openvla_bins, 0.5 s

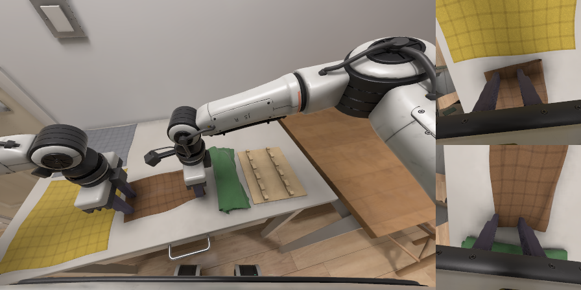R -65 136 476, -1 67 74, -23 -73 65, 42. L -268 175 442, 0 66 75, -23 -73 65, 38. Base. Head 0 48. Camera 1261, 0 -67 -74

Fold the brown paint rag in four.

129 122 121 128 129 127 85 129 122 121 126 129 127 85 128 128 128 128 128
